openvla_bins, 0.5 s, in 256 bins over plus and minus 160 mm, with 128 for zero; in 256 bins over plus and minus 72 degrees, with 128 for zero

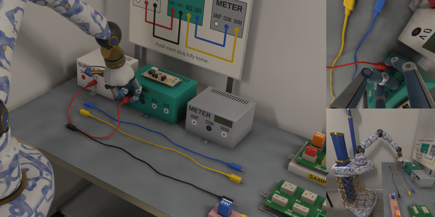R -117 -30 1588, 13 69 72, 58 -64 50, 28, tips 0 27 107, 17 10 146, -17 9 147. Base. Camera 863, 6 -85 -53

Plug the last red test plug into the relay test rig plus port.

119 138 121 144 131 118 49 128 128 129 128 128 128 128 128 128 128 128 128
